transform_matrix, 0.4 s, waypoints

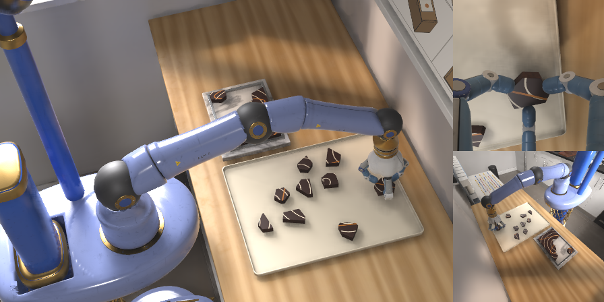R 724 -28 877, 7 -1 -100, 70 -71 6, 38, tips 0 -27 133, 23 14 132, -24 14 133. Base. Camera 118 -1040 2428, 12 63 -77, 96 -28 -8
matrix: 0.710 0.700 0.073 0.724 0.702 -0.712 -0.007 -0.028 0.048 0.056 -0.997 0.877; gripper: 0.038; thumb: 0.000 -0.027 0.133; index: 0.023 0.014 0.132; middle: -0.024 0.014 0.133
base: 0.000 0.000 0.000

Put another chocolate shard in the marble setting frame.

matrix: 0.611 0.789 0.070 0.679 0.790 -0.613 0.002 0.027 0.044 0.054 -0.998 0.900; gripper: 0.024; thumb: 0.000 -0.019 0.130; index: 0.016 0.009 0.128; middle: -0.015 0.008 0.128
